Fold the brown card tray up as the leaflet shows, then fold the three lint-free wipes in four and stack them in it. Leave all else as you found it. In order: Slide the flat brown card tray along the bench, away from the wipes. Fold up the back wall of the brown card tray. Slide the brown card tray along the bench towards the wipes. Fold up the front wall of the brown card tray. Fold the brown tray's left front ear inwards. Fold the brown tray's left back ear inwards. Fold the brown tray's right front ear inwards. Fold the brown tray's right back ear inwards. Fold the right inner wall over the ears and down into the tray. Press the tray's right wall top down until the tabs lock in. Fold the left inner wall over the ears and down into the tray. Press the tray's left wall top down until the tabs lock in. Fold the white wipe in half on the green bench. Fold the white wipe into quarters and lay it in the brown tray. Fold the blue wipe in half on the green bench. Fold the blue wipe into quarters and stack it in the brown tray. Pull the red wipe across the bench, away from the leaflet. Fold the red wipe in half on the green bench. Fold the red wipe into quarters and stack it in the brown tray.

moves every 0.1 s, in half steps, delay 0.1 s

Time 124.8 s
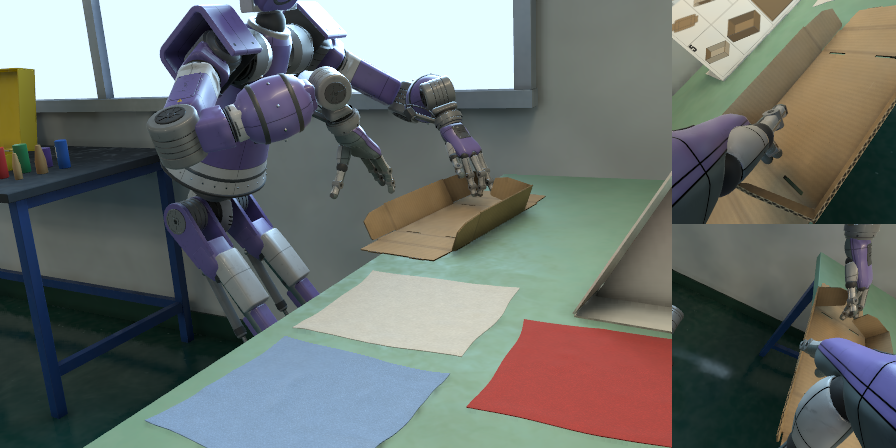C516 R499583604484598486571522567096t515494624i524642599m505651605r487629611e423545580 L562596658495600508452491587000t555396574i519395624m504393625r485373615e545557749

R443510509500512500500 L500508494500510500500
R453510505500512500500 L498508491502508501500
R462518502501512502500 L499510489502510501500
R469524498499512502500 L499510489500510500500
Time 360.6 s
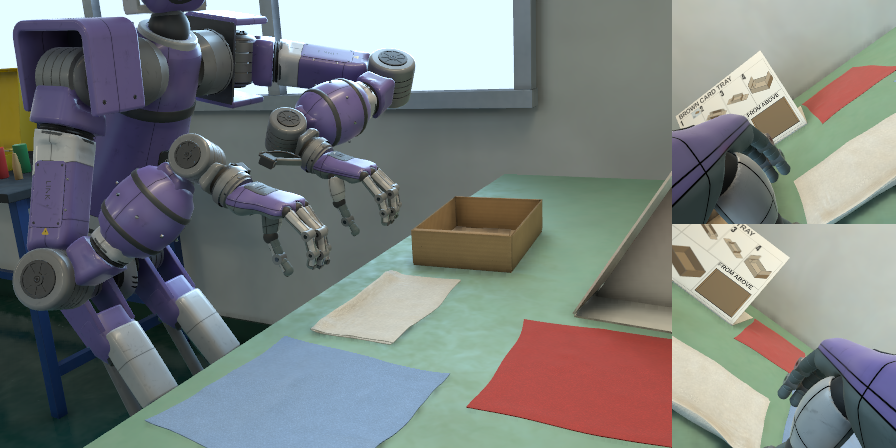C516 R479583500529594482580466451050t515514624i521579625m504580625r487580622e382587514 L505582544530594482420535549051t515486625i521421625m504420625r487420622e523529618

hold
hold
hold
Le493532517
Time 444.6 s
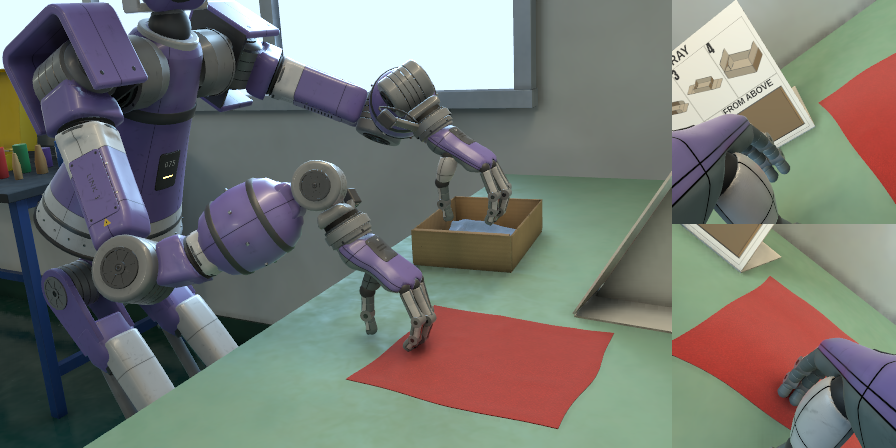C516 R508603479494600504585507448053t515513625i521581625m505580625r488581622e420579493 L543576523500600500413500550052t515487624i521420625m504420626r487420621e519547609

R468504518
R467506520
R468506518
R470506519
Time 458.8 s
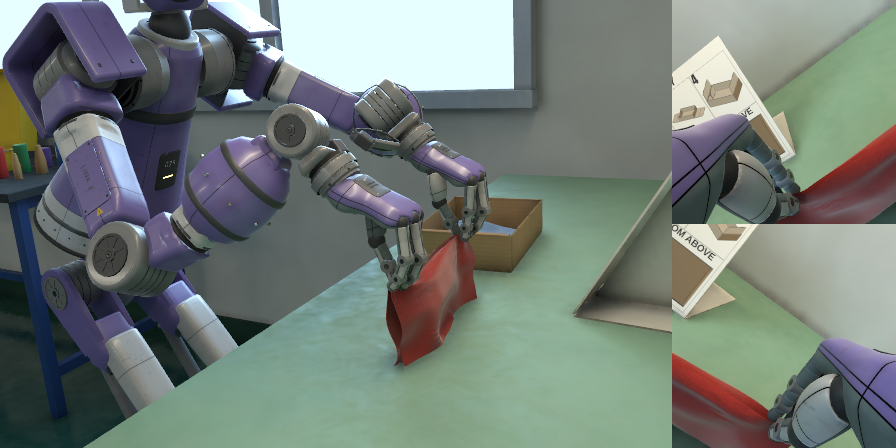C516 R511579464511599494585487448000t514537625i522551626m504552626r487547621e422572484 L537579508511599493416513552000t516461624i522449626m505450625r487453622e515551598

R472530517493500490500 L474530518493500488500
R472528517493500490500 L472530517494500490500
R472528517493500488500 L470528517494500490500
R472528517493500488500 L470528517493500490500
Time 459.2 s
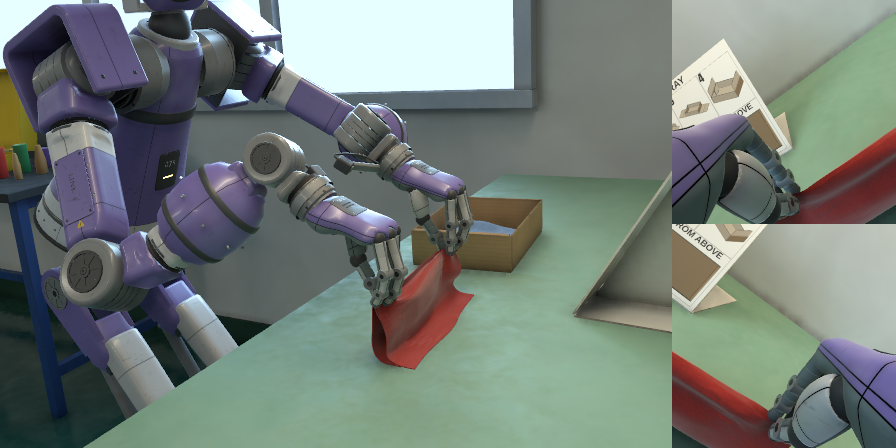C516 R505585468519598488583478449000t514537625i522551626m504552626r487547621e411578488 L532585512519597488417522551000t516461624i522449626m505450625r487453622e513557604

R470528517495500488500 L472528517493500488500
R470528519494500490500 L472528517493500488500e487518523
R472528519493500490500 L472526517493500490500
R472528519493500490500 L470526519494500490500
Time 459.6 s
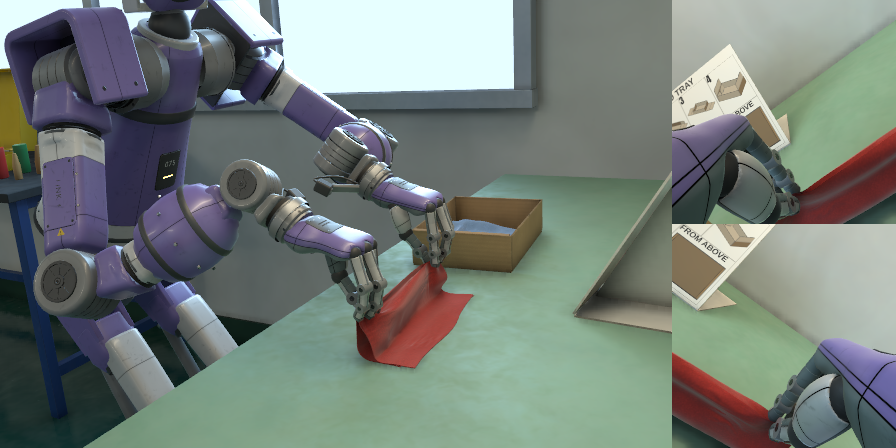C516 R499591471527595484581469450000t514537625i522551626m504552626r487547621e399583493 L527591515528595483420532550000t516461624i522449626m505450625r487453622e510562609

R470526519493500490500t506537481 L470526519494500490500
R470524519493500490500t506536481m501488494 L472524519493500490500
R470524519493500488500 L470524519493500490500
R470524519495500488500e446502530 L470524519495500488500
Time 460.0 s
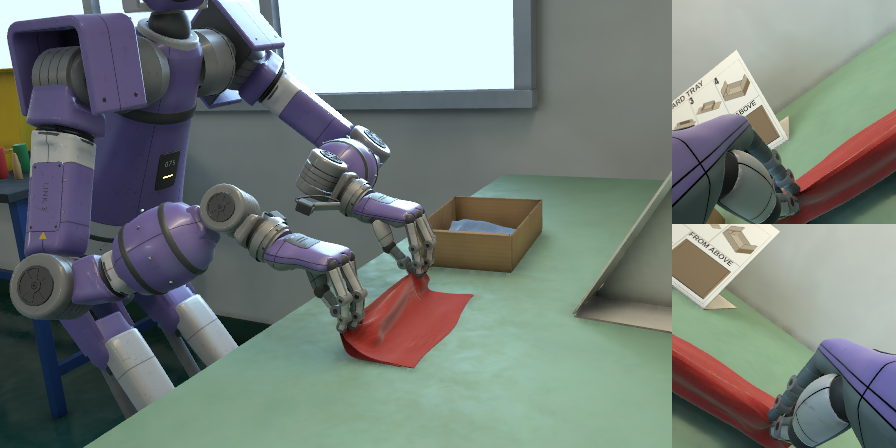C516 R494596475534592479578460452000t514539625i522550626m507552626r487547621e388585499 L521596519534591478422540548000t516461624i522449626m505450625r487453622e506566614

R470522517494500490500e450500530 L470522519494500490500
R473520515494502492500e458500532 L472520517494500490500
R477516514496502493500e466500532 L479516515496498493500
R484512512497500495500 L485512510497498495500i496522489
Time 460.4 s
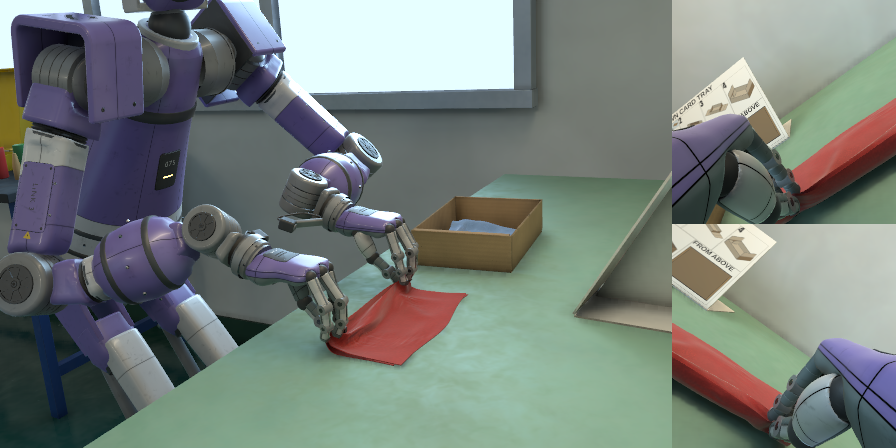C516 R487600479541588475575452454000t514539625i522550626m509552626r487547621e376585508 L514600523541587475426549546000t516461624i522448626m505450625r487453622e501571618

L493506504499500498500
R498504501498500499500
hold
hold
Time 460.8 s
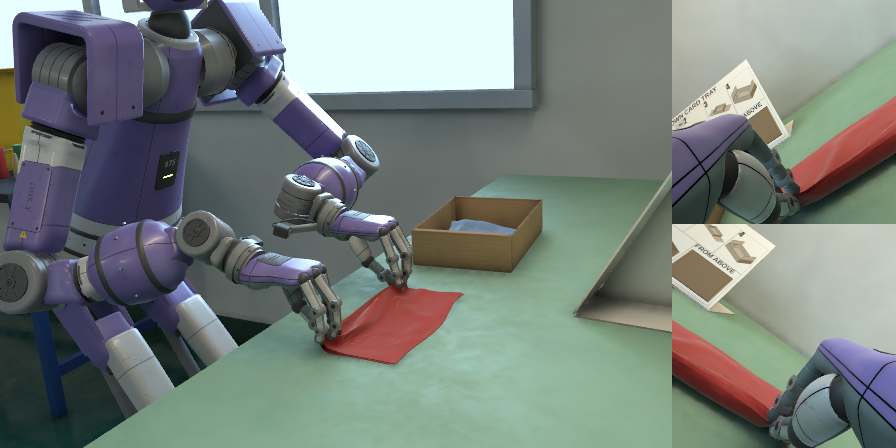C516 R486601479542587474574451454000t514539625i522550626m509552626r487547621e374585509 L514601523542587474426550546000t516461624i522448626m505450625r487453622e500571619

hold
Rt505531485i497483492m496490495r500503501 Lt503470485i497518492m499506496r500497501
Rt502510495i498501499m496504499r499512502 Lt501492496i499498499m499491500r499485502
Rt501484500i500522501m498518500r499528501 Lt500518500i499481501m499475501r499468502
Rt502473500i500525500m500524500r499528500 Lt500529501i500471500m500472501r499468500
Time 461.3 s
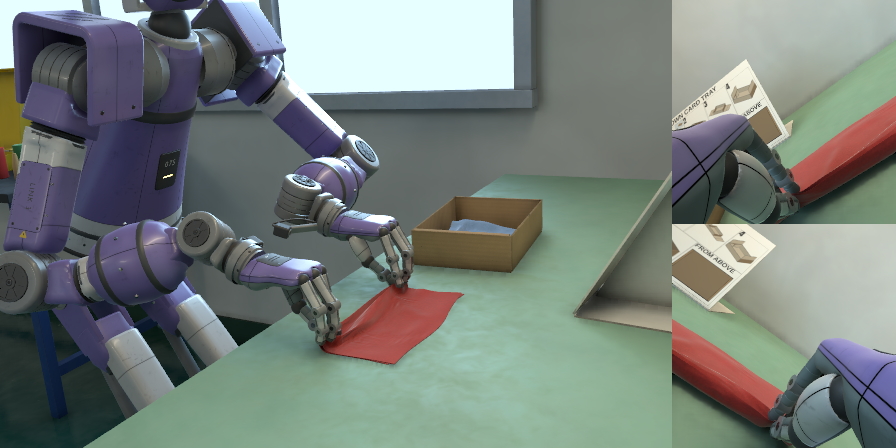C516 R486601479542587474574451454000t513539624i521551626m504553626r487551622e374585510 L514601523542587474426550546000t515460624i522447626m504447625r487448623e500571619

Rt501471501i500522499m500519500r501518499 Lt499530501i499474499m500480500r501481498
Rt500483500i500513499m499513500r501510499 Lt499515500m500489499r501493498
Rt500487500r501504499 L498506501500500500500t499512500i500496499
Rt500487501i500503500 L498506501t499512500m500498500
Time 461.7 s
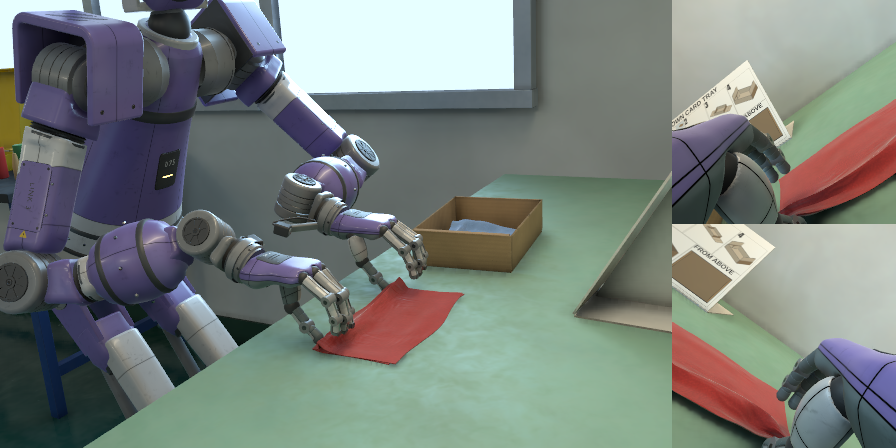C516 R487600479542587474574450455041t515521623i521577625m504577625r487578622e374585509 L514600523543587474426550545047t515481624i521418625m504420625r487418622e500571619

Rt500486501 Lt499513500
Rt499485501 Lt499514500
Rt499485500 Lt499515500
Rt499484500 Lt500515500
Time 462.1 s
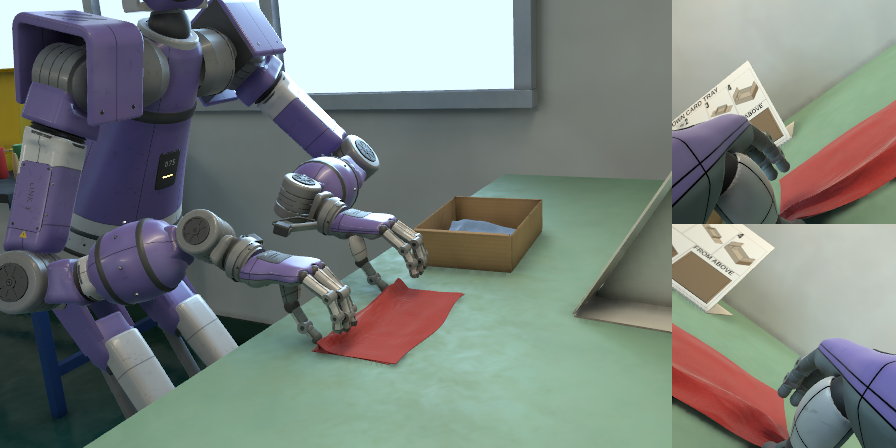C516 R487600479542587474574450455048t515518624i521580625m504580626r487581621e374585509 L514600523543586474426550545051t515484623i521418625m504418625r487418622e500571619

R496508501t499484500 L496506501t500516500
R493504502t499484501 L493504504
R488504505t499484500 L488504507t499515500
R483506510500500500500t499485500 L483506510t499514500e501500504
R478506512 L477504514
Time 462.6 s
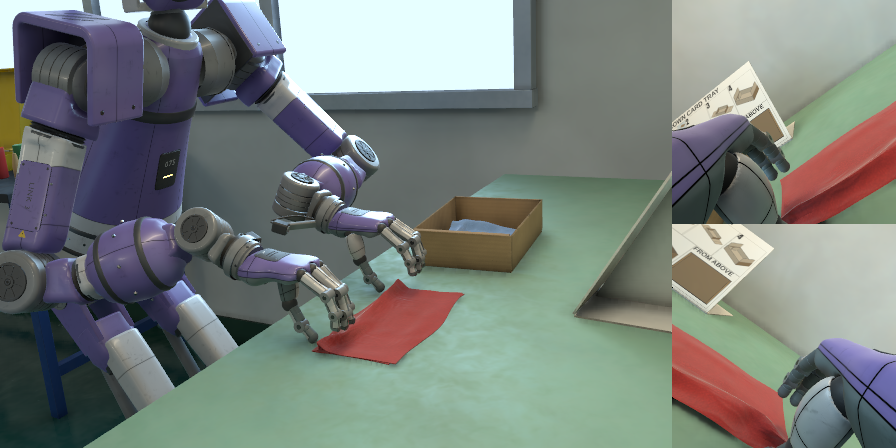C516 R486599480542587474574450454052t515513624i521580625m504580626r487581621e374585509 L513599524543587474426550545056t515489624i521418625m504418625r487418622e500571619

R475504516 L474502518
R473496515501500502500 L472496517502500501500t499511500
R475486514503500505500 L475486514503500505500
R480474511504500507500t500493500 L480474511504500507500t500506500
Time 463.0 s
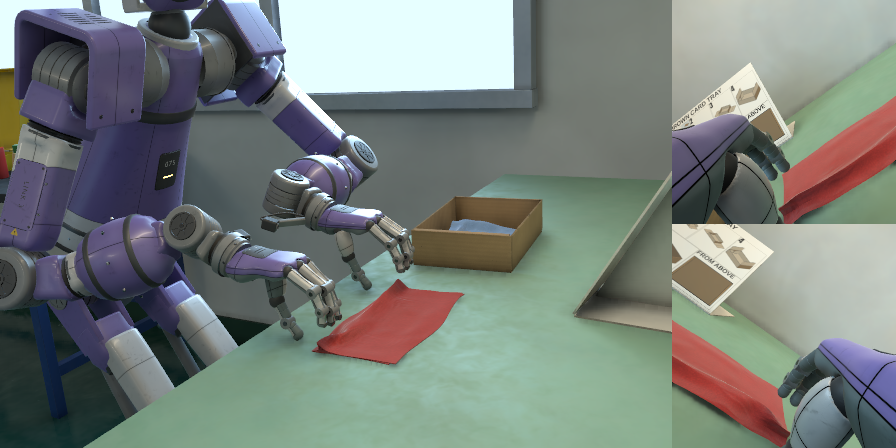C516 R481599483542587474574451454058t515508624i521580625m504580626r488581621e369584512 L508598527542587474426550545062t515495624i521418625m504418625r487418622e499572620

R487460509504500507500t501505500 L488462507506500508500t500495500
R495456503506500510500t501511500 L493456502506500508500t501490500
R502456499507500512500t501511500 L501456498507500510500t500490500e519484478
R508460494509500513500t500507500 L508460494509500513500t500494500e523482477
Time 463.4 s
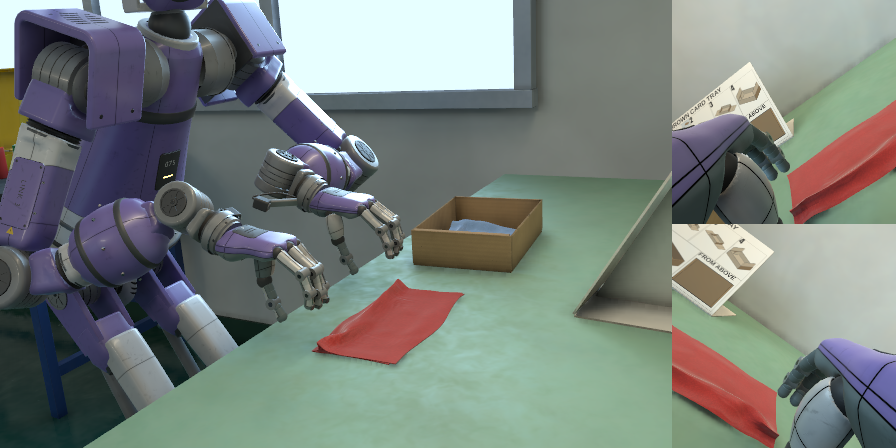C516 R478592485537590477577457453059t515506624i521580625m504580626r488581621e369583508 L505592528537590477423544547063t515495624i521418625m504418625r487418622e500571619

R515464492509500513500 L515464492509500513500t500497500e522482475
R515472490507500512500 L517470490507500512500
R515476492506500510500 L515476490506500510500
R512484493504500507500 L512484493505500505500
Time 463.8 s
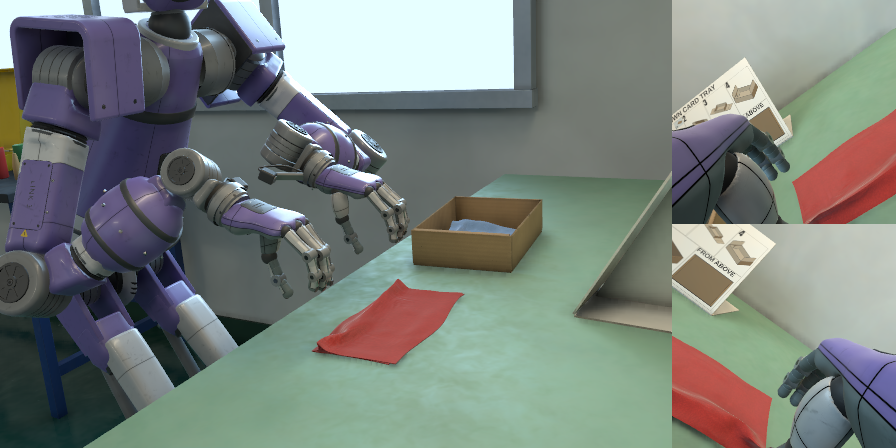C516 R480584483529594483580466450052t515513624i521580625m504580626r488581621e380584500 L507584527529594482420534549057t515489624i521418625m504418625r487418622e504568614

hold
hold
hold
R497498497t500494500i500506500m500506500r500506500 L501500496499506502500
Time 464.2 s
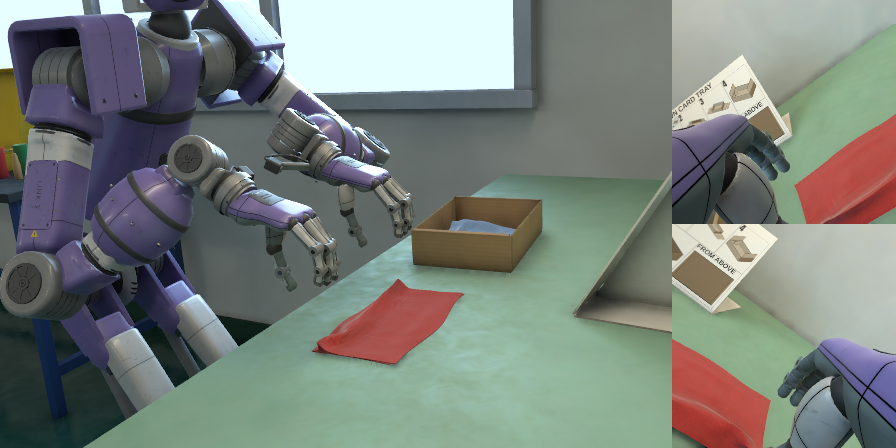C516 R481582482526595484581470450052t515513624i521580625m504580626r488581621e385584497 L508582526527595484419531550056t515489624i521418625m504418625r487418622e505567612

R496496491t500489500i500511500m500511500r500512500 L505500491501512502500
R494492486t500484500i500515500m500516500r500515500 L506500485503520503500
R493490481t500484500i500513501m500517500r500517500 L507500483505526505500
R491490479t500485499i500514499m500515500r500515500 L508500479505530505500
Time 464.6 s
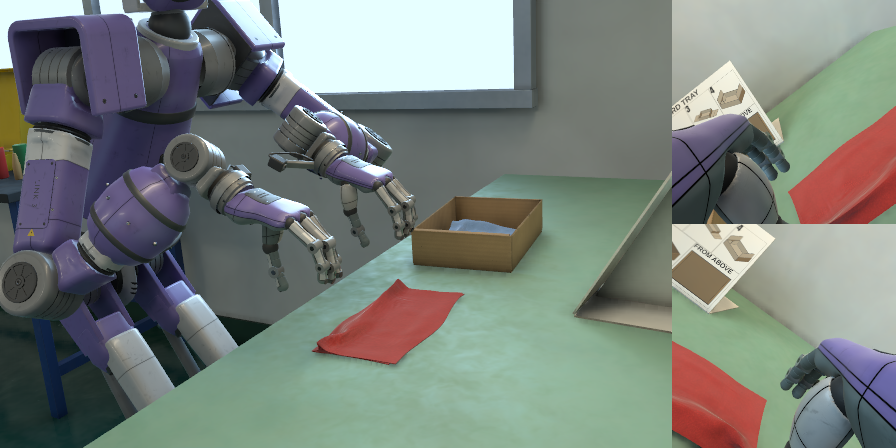C516 R480581480526595484581470450080t515500625i521594626m504594626r487595622e384583496 L509582524523596483424529559056t515489624i521418625m504418625r487418622e507565614

R491490479i500509498 L510500478505530505500
R490490476 L508500477507532506500
R490488476501500502500 L507500477507532506500e521470506
R490488476 L507500477505532505500
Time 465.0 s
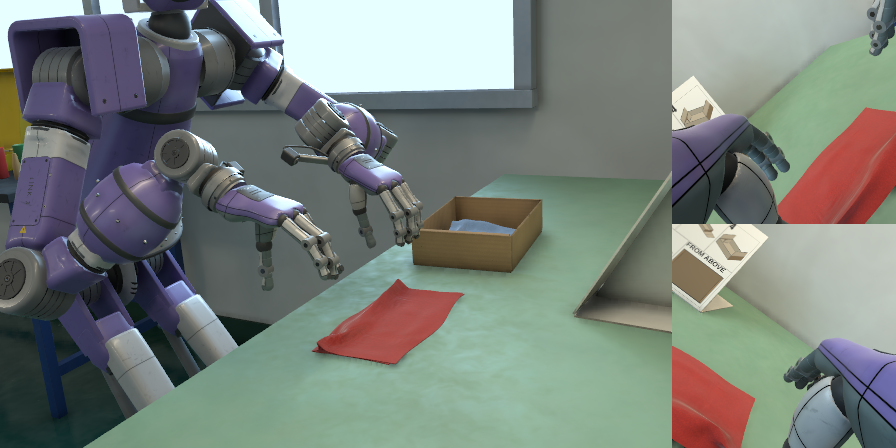C516 R478579476526595484581470450096t515488623i521604625m504606626r487607622e383581493 L510582519515597484438523575056t515489624i521418625m504418625r487418622e510561616

R490488476 L504502478505532505500
R490490476 L504502480507532506500
R490490476 L502500478507532506500
R490488476 L500500477505532504500
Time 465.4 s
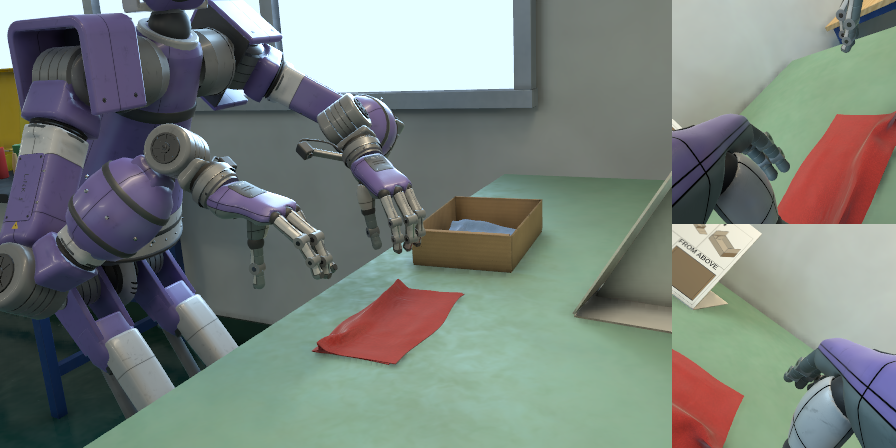C516 R476577471525596485581471450096t515488623i521604625m504606626r487607622e382579490 L511583515508599485457517589056t515489624i521418625m504418625r487418622e514555616

R492490477 L498502477504532501500
R492488477 L498504477504534501500
R490488476501500502500 L498506477506534500500
R489490478 L496508476506532500500
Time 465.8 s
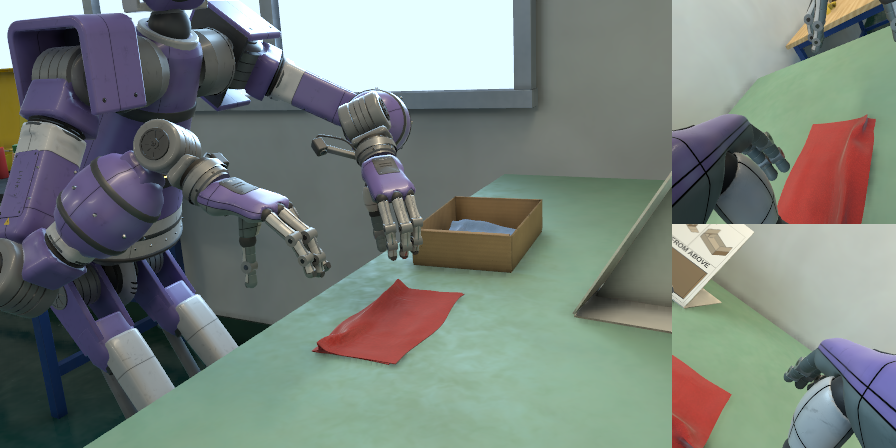C516 R474574466525596485581471450096t515488623i521604625m504606626r487607622e380577487 L510583510503599488479513597056t515489624i521418625m504418625r487418622e516551613

R490490476 L494508476506532500500
R490488476 L496510476506532500500
R490488476 L496514476506532500500
R492488477 L496516476506532502500
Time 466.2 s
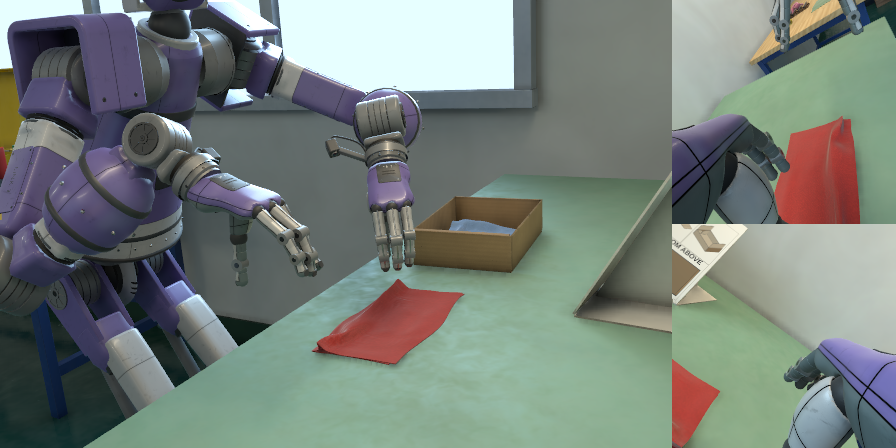C516 R472572461524596486582472450096t515488623i521604625m504606626r487607622e379574485 L509585505502600492502508600056t515489624i521418625m504418625r487418622e518548608

R492490477 L494516477506532502500e503486466
R490488476 L496518478506534500500
R490488476499500502500 L496520478506534500500
R490488476 L495522482506532500500
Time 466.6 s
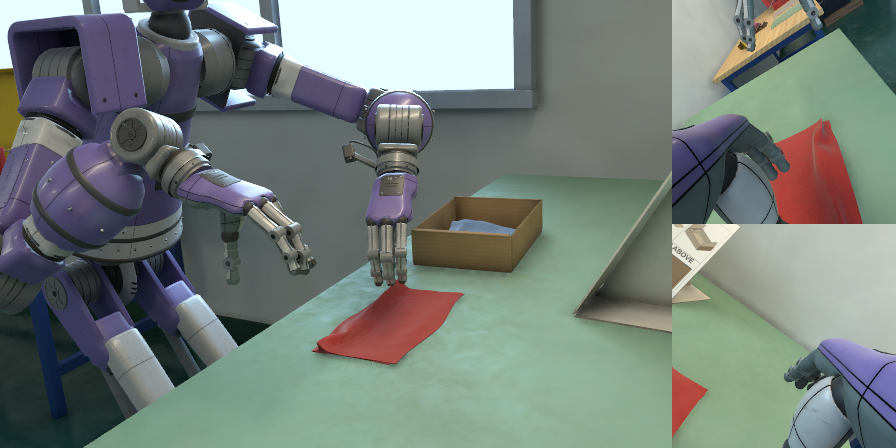C516 R470570456524596486582472450096t515488623i521604625m504606626r487607622e377572482 L508589501500600497526503596056t515489624i521418625m504418625r487418622e518546600

R489490478 L495526482504532499500
R491490479502500501500 L496538486502528499500
R491490479 L497548489500524500500
R494492484 L498546493500516500500
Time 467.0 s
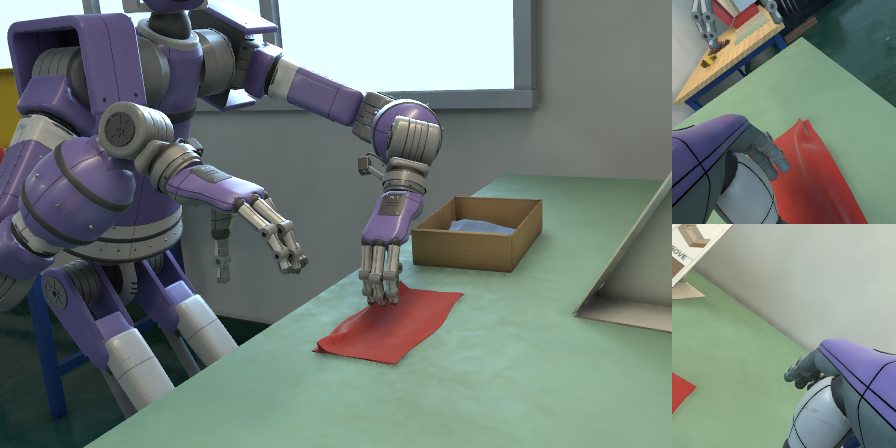C516 R468567452523596486582474449096t515488623i521604625m504606626r487607622e376570480 L507596498500600500546501589056t515489624i521418625m504418625r487418622e516546592

R495494488 L500538494500512500500
L501522496
hold
hold
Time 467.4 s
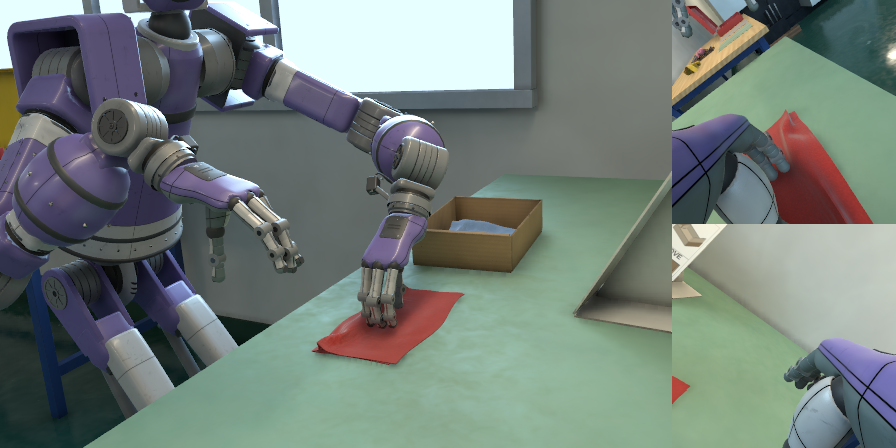C516 R467566450523596486582474449096t515488623i521604625m504606626r487607622e376569479 L507602496499600500552501585056t515489624i521418625m504418625r487418622e513550588

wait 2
L500504500
L500508500
L500510500500502500500
L500508500
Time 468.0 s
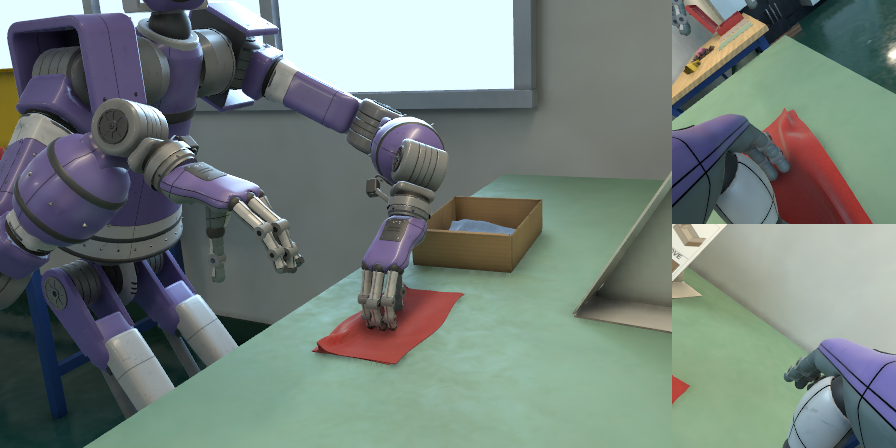C516 R467566450523596486582474449096t515488623i521604625m504606626r487607622e376569479 L507603496500600500552501585056t515489624i521418625m504418625r487418622e513550588

L499508502
L499510502
Lt500499500i499500500
hold
L500508500
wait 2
Lt500498500
Lt500494500i500505500m500505500r500505500
hold
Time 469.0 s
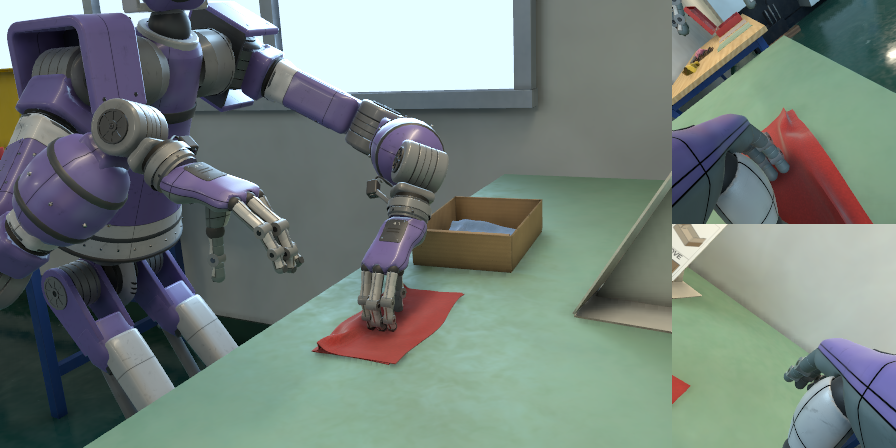C516 R467566450523596486582474449096t515488623i521604625m504606626r487607622e376569479 L507603496500600499553501585057t515490624i521418625m504418625r487418622e513550588

Li500505500r500505500
Lt500495500i500505500m500505500r500506500
Li500505500r500506500
Lt500495500i500505500m500504500r500506500
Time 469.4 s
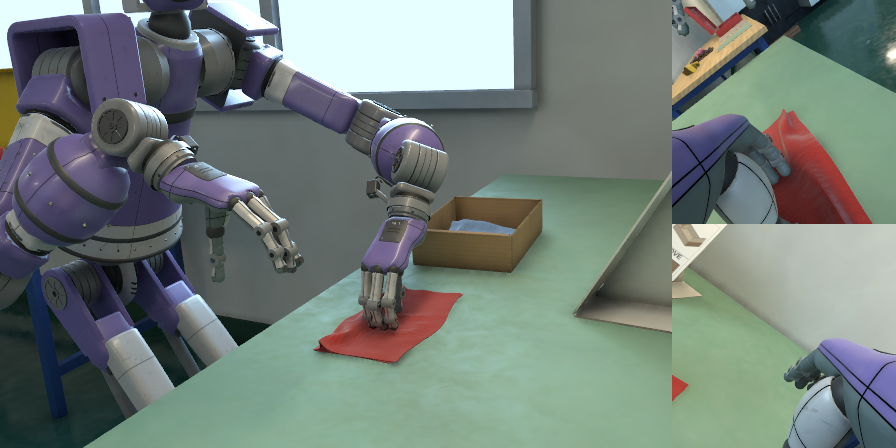C516 R467566450523596486582474449096t515488623i521604625m504606626r487607622e376569479 L507603496500600499553501585048t515486624i521423625m504423625r487424622e513550588

Li500505500m500504500r500506500
Lt501495500i500505500m500504500r500506500
Lt501495500i500505500m500504500r500506500
Lt501495500i500505500m500504500r500506500
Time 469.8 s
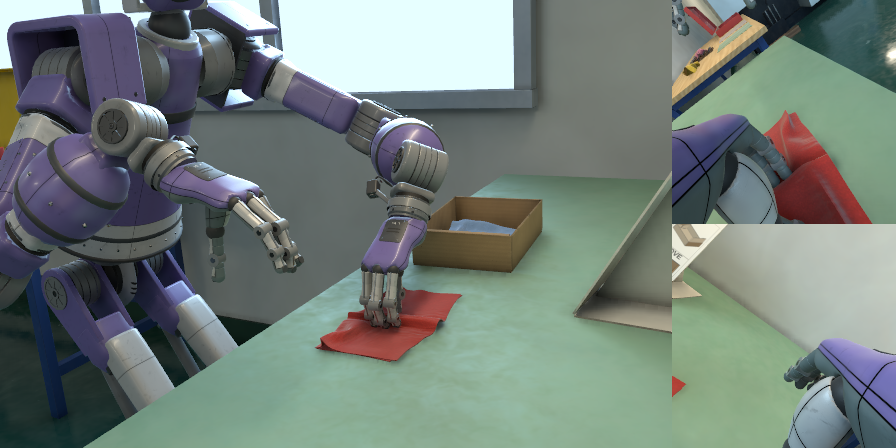C516 R467566450523596486582474449096t515488623i521604625m504606626r487607622e376569479 L507603496500600499553501585040t514483624i521428625m504428625r487432622e513550588

Lt501495500i500505500m500504500r500506500
Lt500495500i500505500m500504500r500506499
Lt500495500i500505500m500504500r500506499
Lt500494500i500505500m500504500r500506500
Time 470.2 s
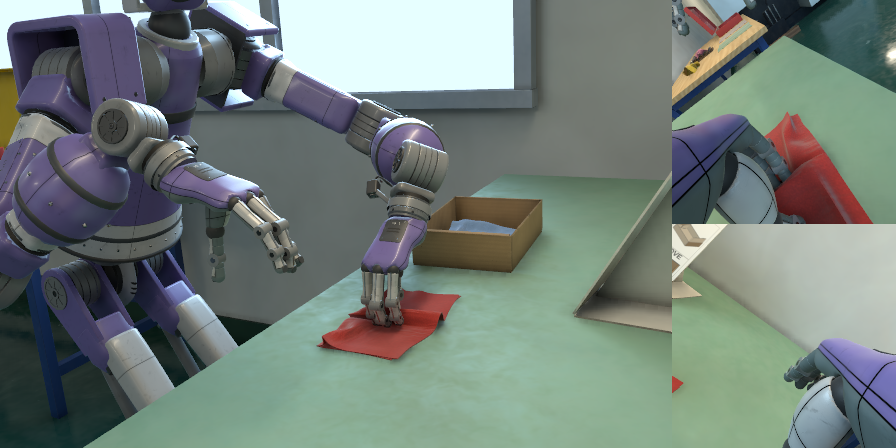C516 R467566450523596486582474449096t515488623i521604625m504606626r487607622e376569479 L507603496500600499553501585030t515479624i521434625m504433625r487440622e513550588

Lt501494500i500505500m500504500r500505500
Lt501494500i500505500m500504500r500505500
Lt501494500i500505500m500504500r500506500
Lt500494500i500505500m500504500r500505500
